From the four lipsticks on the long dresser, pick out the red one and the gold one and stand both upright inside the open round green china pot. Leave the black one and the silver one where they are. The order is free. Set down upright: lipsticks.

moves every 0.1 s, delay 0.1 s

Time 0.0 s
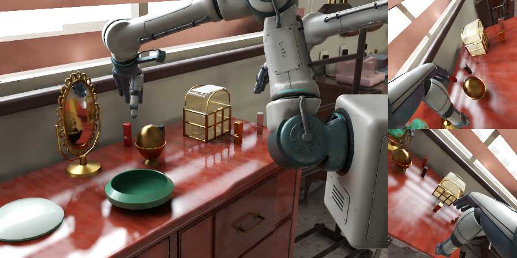C520 R556585554499600500429499570093t515490622i521603619m504605623r487605619l472601598e637518481 L462585522500600500503500400093t515510622i521397619m504395623r487394619l472398598e537515474

hold
Lm500501500
Li498500500m500515501r500508502l500502501
Li496500500m500539494r500536501l501519507
Li495500500m501557477r501558485l504543503
Lm502551466r503560464l509560482
Lm502529471r504538462l509548467
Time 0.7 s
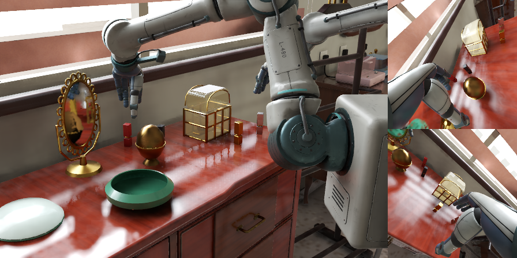C520 R556585554499600500429499570093t515490622i521603619m504605623r487605619l472601598e637518481 L462585522500600500503500400074t515510622i517397619m505445611r487443615l474430605e537515474

Lr503516473
Lm501503494r501502490l502505487
Lt500499500i500501500r500501495l502502494
R506500500 L507501504500502500500t500488500i499511503r500501497
R516500500500501500500 L517501511500505501500t500488500i499510503m500500499r500501497
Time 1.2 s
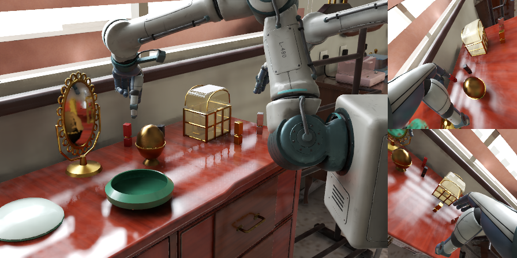C520 R556585554499600500429500570093t515490622i521603619m504605623r487605619l472601598e637518481 L462585522500600500502500400063t515509622i516398619m507464588r491468580l481467572e537515474

R527500501500502500500 L530502518500509501500t500489500
R534499501500503500500 L540502524500512501500t500490500i500509502
R532500501500503500500 L544503526500514501500t500491500i500508501m500500499r500501498l501500499
R525500501500502499500 L545504527500515501500t500497500i500504501m499500500r500500499l500499500
R515500501499501499500 L545504528501515501500i500502500e519501500
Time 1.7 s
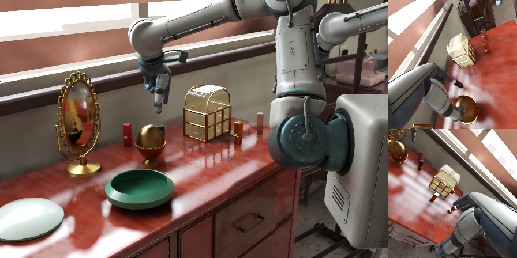C520 R570585554499600500432499573093t515490622i521603619m504605623r487605619l472601598e646515478 L481587533498600500482500402038t515491622i515413623m506464586r491469578l482468570e546515475

L545504528501514501500t500501500m500500501l500500501e517501500
R501500500 L545503528501514501500t500499500i500506501m501500500e517503501
L546503528501515501500i499500500e516504503
L546504528500515501500i500499500e514505504
L546504528501514501500e511504504
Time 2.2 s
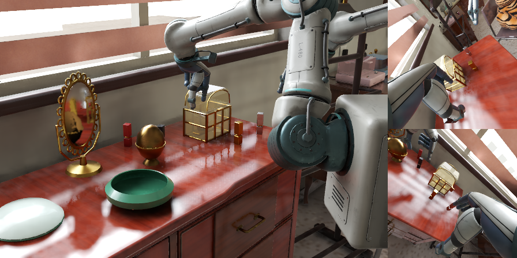C520 R573585554500600500432500573093t515490622i521603619m504605623r487605619l472601598e648514477 L505589548495600502456500410037t515491622i515416623m507464587r491468578l481468571e556517476

L546505528501514501500m499500500e504501501
L544504527501514501500e499501501
L542509525501514500500e494501503
R500500500 L538518523501514500500e494505509
L525523516501511500500e495507511
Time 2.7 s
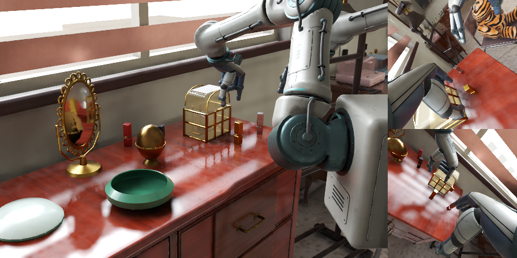C520 R573585554500600500432500573093t515490622i521603619m504605623r487605619l472601598e648514477 L528592562494600504435499424037t515491622i515414623m506464587r491468578l481468571e558518478

L511524507501508500500
L503517502501505500500
L500507499501502500500
hold
L500500500
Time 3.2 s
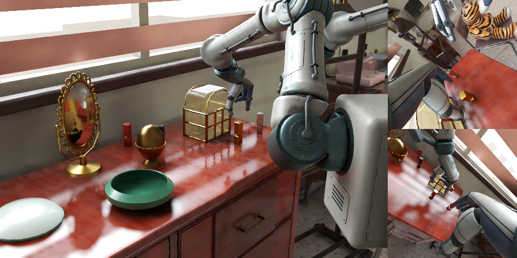C520 R573585554500600500432500573093t515490622i521603619m504605623r487605619l472601598e648514477 L534601566494600506426500433037t515491622i515414623m506464587r491468578l481468571e556521482

Lt500499500i500501500
L500507501t500489500i500512500
L501516500i500512500
L502523500t500491500i500513500
L502526501t500496500i500511500
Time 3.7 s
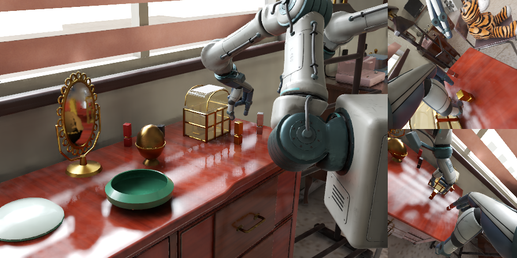C520 R573585554500600500432500573093t515490622i521603619m504605623r487605619l472601598e648514477 L535605566494600507426500433025t515483622i515423623m506464587r491468578l481468571e556522483

L501523501t500497500i500510500
L499517501t500496500i501511499
L499508501t500493499i500504499
L500503500t500488499i501505499
Lt500488500
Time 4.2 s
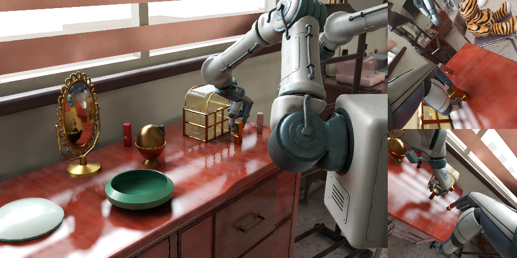C520 R573585554500600500432500573093t515490622i521603619m504605623r487605619l472601598e648514477 L535615567494600507426500433010t515476622i516439622m506464587r491468578l481468571e554525487

Lt500499499i500503499
Lt501496498i501510498m501501497r500501497l501500498
Lt501491496i502516496m501502496r500501496l502501496
Lt502487496m501502496r500501496
Lt502483495i503515495m500502496r500501496l502500496
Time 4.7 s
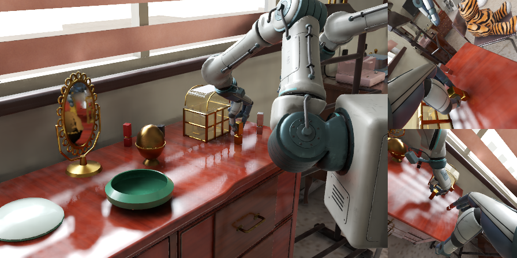C520 R573585554500600499432500573093t515490622i521603619m504605623r487605619l472601598e648514477 L535615567494600507426500433004t515472622i516443621m507465584r491469575l482469568e554525487

Lt502482494m500502496r500501496l502500496
Lm500501496r500501496l501500496
Lm500501496r500501496l501501496
L500492500t503484495i501515495m500501496r500501496l500501496
L500481500m500501496r500501496l501500496
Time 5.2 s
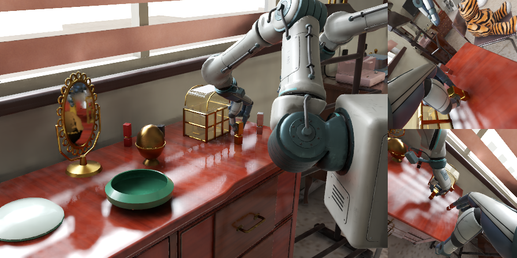C520 R573585554500600499432500573093t515490622i521603619m504605623r487605619l472601598e648514477 L535615567494600506426500433002t515471622i518441622m507467578r492471570l483469561e554525487

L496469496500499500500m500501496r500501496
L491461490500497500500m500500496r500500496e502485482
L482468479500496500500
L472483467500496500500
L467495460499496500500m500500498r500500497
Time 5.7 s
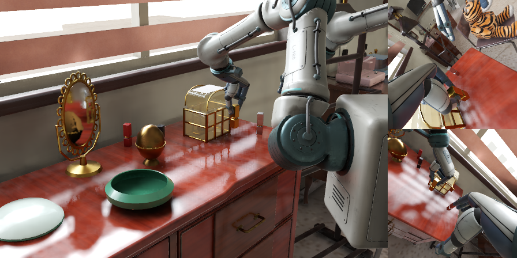C520 R573585554500600499432500573093t515490622i521603619m504605623r487605619l472601598e648514477 L529599560494600507429500430001t515471622i516441622m507468572r492471566l484469557e556519479

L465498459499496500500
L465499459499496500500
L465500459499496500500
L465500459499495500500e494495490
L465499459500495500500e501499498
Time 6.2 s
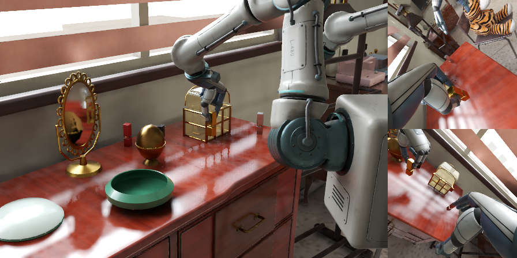C520 R573585554500600499432500573093t515490622i521603619m504605623r487605619l472601598e648514477 L510598538493600506435500424001t515471622i516441622m507468570r492471565l484469557e550511468

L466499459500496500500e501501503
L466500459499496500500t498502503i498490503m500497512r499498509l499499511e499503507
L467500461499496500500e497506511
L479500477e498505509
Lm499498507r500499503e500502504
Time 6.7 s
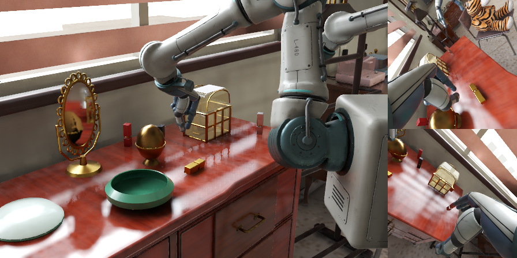C520 R573585554500600499432500573093t515490622i521603619m504605623r487605619l472601598e648514477 L494597518493600506441501420000t515463621i517444621m507466579r492470573l483469564e549512469

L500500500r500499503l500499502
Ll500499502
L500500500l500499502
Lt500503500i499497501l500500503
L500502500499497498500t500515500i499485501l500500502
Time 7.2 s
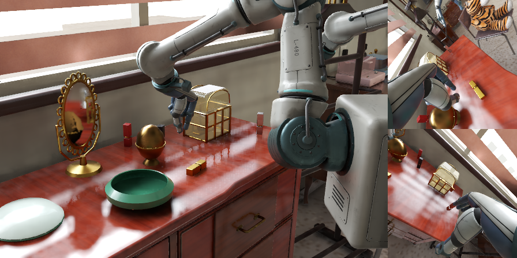C520 R573585554500600500432500573093t515490622i521603619m504605623r487605619l472601598e648514477 L492597516493600505441500419000t515464622i516441622m506464586r491468578l482468569e549512470

L501503500498492496500t500527500i499474501
L501505499496488494500t500524500
L501507499496485493500t500514499
L501508499496484492500
L501508499496484491500
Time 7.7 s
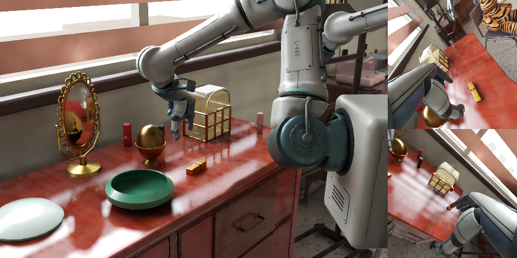C520 R573585554500600500432500573093t515490622i521603619m504605623r487605619l472601598e648514477 L493600516503600500458501409036t515491622i515415623m506464586r491468578l482468570e550514473

L501507499497483491500
L501508498497483491500
L501508498498484491500
L500508498499484491500
L500508498499483491500
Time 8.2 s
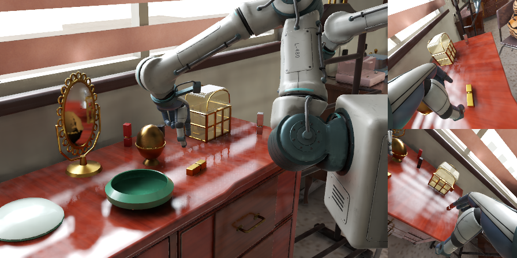C520 R573585554500600500432500573093t515490622i521603619m504605623r487605619l472601598e648514477 L494604515521598498488500401037t515491622i515415623m506464586r491468578l482468570e551518479

L501508498500483491500
L502508497501483490500
L501508497501483490500
L501508497501483491500
L501508497502484491500
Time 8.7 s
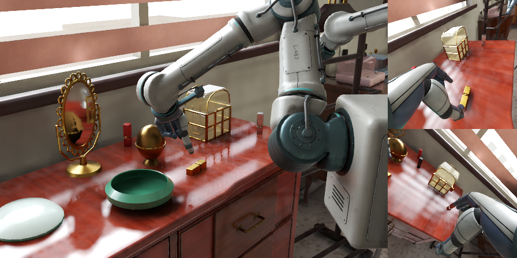C520 R573585554500600500432500573093t515490622i521603619m504605623r487605619l472601598e648514477 L495608514537592508520500402037t515491622i515415623m506464586r491468578l482468570e551520482

L502508497503484491500
L502509497503483491500
L502508496504484492500
L502508496504484492500
L501507497504486493500
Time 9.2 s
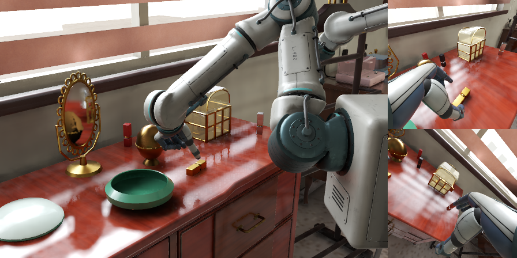C520 R573585554500600499432500573093t515490622i521603619m504605623r487605619l472601598e648514477 L497612513547584526549500413037t515491622i515415623m506464586r491468578l482468570e550522484

L501506498503489495500
L501504499502494497500
hold
hold
L501507500t500498500i500504500
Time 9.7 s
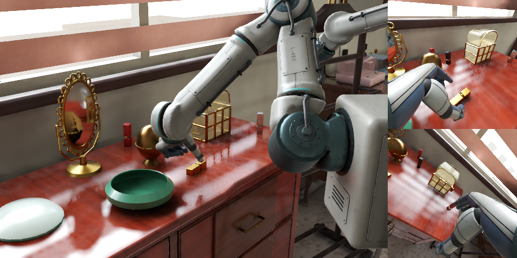C520 R573585554500600499432500573093t515490622i521603619m504605623r487605619l472601598e648514477 L497614512548580536560500420037t515491622i515415623m506464586r491468578l482468570e550523485

L501515500t500489500i500512500
L500520500500499500500i500513500
L500521500i500513500
L500518499t500496500i500511499
L501513499t500496500i501512499
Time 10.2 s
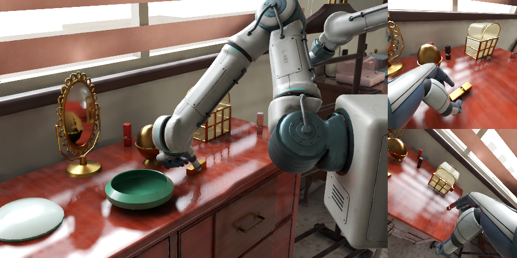C520 R573585554500600500432500573093t515490622i521603619m504605623r487605619l472601598e648514477 L497623512548580536560500420019t515481622i515430623m506464586r491468578l482468570e545526488

L500506500t500495500i501509499
L500502500t500491500
Lt500489500
Lt500497500
Lt500497498i501508498m500500499r500501498
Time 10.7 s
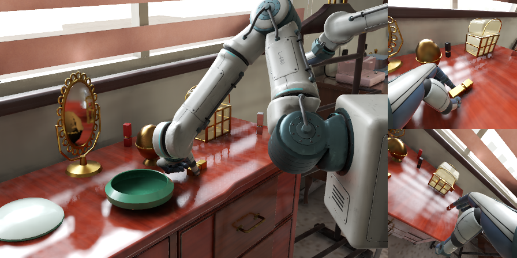C520 R573585554500600500432500573093t515490622i521603619m504605623r487605619l472601598e648514477 L497625512548580536560500420007t515473622i516439622m506464586r491468578l482468570e542528490

Lt501492497i502514496m501502496r500501496l501501497
Lt502487496i503517495l502501496
Lt502486496i502514496m500502496r500501496
Lt502484495i502514495m500502496r500501496l502500496
Lt502483495m500501496r500501496l501501496
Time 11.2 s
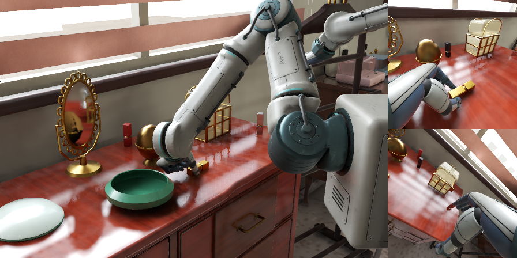C520 R573585554500600499432500573093t515490622i521603619m504605623r487605619l472601598e648514477 L497625512548580536560500420004t515474622i517443621m506466582r492470575l483469566e543528490

L500498500m500501496r500501496l501501496
L500488500m500501496r500501496l501501496
L500478500500501501500m500501496r500501496
L500473500497504504500t504485495m500501496r500501496l500500498
L500474500494508507500m500501496r500501496
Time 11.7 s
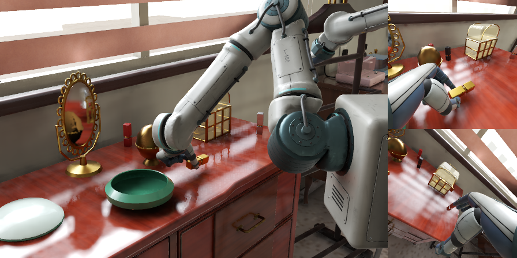C520 R573585554500600499432501573093t515490622i521603619m504605623r487605619l472601598e648514477 L497619512547581535559500419003t514473622i516442621m507468575r492471569l484470560e546525488

L498477500493511510500
L496481498493513511500t503485496m500500497r500500496l500499499
L494484496493513511500
L492486494493513512500
L491488492494512512500m500499498r500499497l501499500
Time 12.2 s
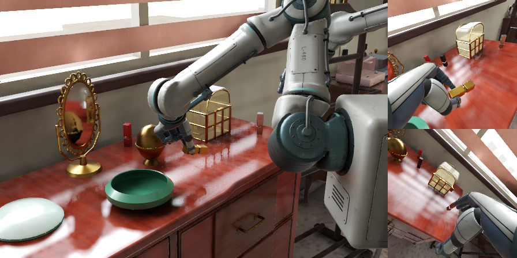C520 R573585554500600499432501573093t515490622i521603619m504605623r487605619l472601598e648514477 L495609511537591517543499410003t515473622i516442621m507468571r492472565l483470557e557522483

L490489491495512513500
L490491490495513513500
L490492490495513513500
L490493490496512513500
L490493490497513513500
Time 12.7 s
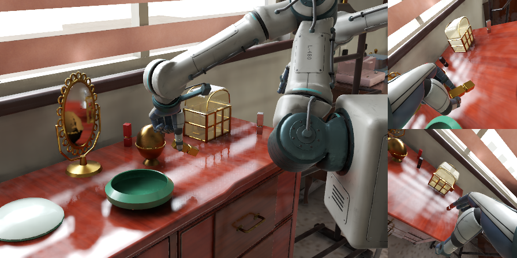C520 R573585554500600499432500573093t515490622i521603619m504605623r487605619l472601598e648514477 L489604504513599500519497402003t515473622i516442621m507467570r492471564l483469556e560520480

L490493489498513513500
L490493489498512514500
L490493489499512514500
L490493489499513514500
L490493488500513513500
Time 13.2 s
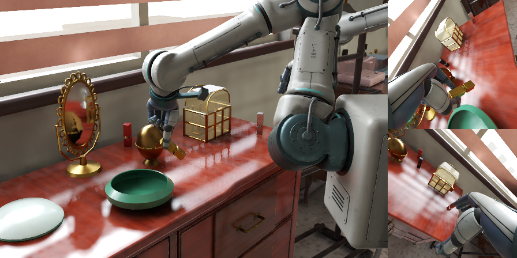C520 R573585554500600499432500573093t515490622i521603619m504605623r487605619l472601598e648514477 L483600499490599496498496400003t515473622i516442621m507467570r492471564l483469556e561517476

L490493488501513513500
L490494488501512513500
L490494488502512513500
L490494488502513513500
L490494488503513513500e494493487
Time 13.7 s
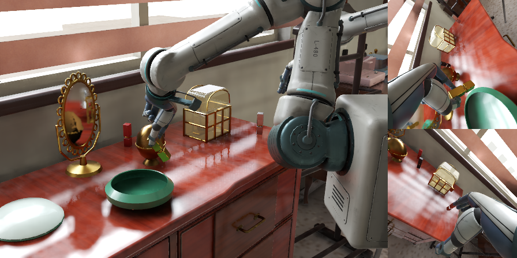C520 R573585554500600499432500573093t515490622i521603619m504605623r487605619l472601598e648514477 L476596492463593505474495404003t515473622i516442621m507467570r492471564l483469556e560513468

L489494487504513513500e494497495
L489495487504513513500e491498500
L489497487505513513500e486498501
L488499487506513513500e481498500
L488504487506513512500t504484495e476498499
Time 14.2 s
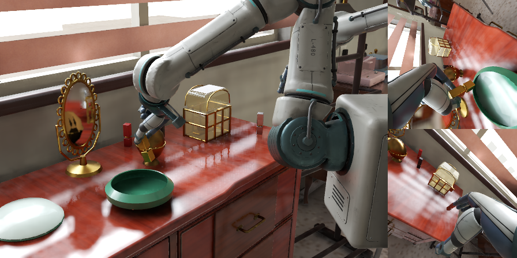C520 R573585554500600499432500573093t515490622i521603619m504605623r487605619l472601598e648514477 L470593486446582522454493411003t515473622i516442621m507467570r492471564l483469556e555510465

L490509488506512511500e471498497
L493513492506512511500e469498495
L496515495506512510500e470499493
L499514497506510508500e475500493
L500510499504507506500e482501495
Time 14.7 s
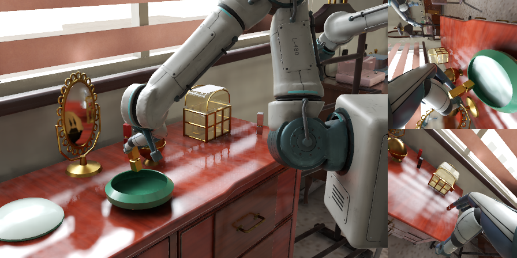C520 R573585554500600499432500573093t515490622i521603619m504605623r487605619l472601598e648514477 L465598482438564546435492424003t516473622i516442621m507467570r492471564l483469556e540509462

L501505500502503503500e491500498
hold
hold
hold
L500509500496500504500e502507516
L500518501492500507500e504513530
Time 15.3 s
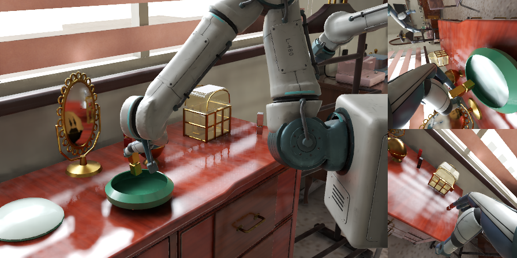C520 R573585554500600499432500573093t515490622i521603619m504605623r487605619l472601598e648514477 L465600482438560551432491427003t516473622i516442621m507467570r492471564l483469556e535509461

L500525502491500508500e500514528
L500527502493500507500e494511519
L501523500e490508510
L501515499499500501500e490504504
L500508499
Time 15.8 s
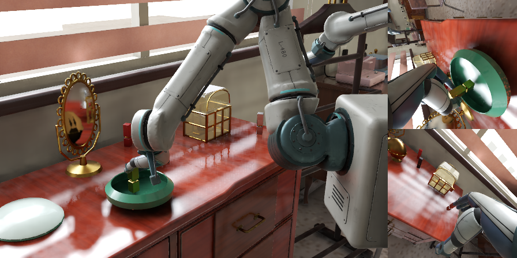C520 R573585555500600500432500573093t515490622i521603619m504605623r487605619l472601598e648514477 L465612483431558544434475429003t516473622i516442621m507467570r492471564l483469556e533515472

hold
Lt500484495i502513496
L500501500
L500501500t500488497i501510497
Lt501496499i501504499r500500499l500500501
